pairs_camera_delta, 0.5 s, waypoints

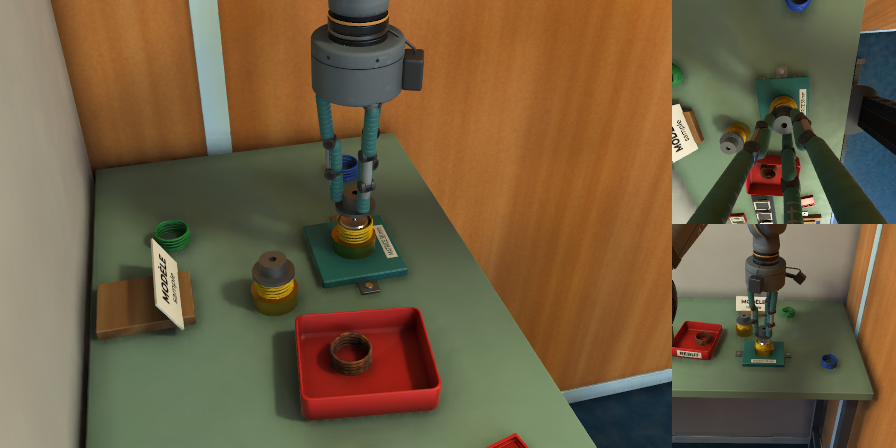R 24 -40 865, 0 81 59, 60 -48 64, 30. Camera 580, 0 -80 -59

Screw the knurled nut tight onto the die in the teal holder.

position x=-1 y=+11 z=+10 grip=-9
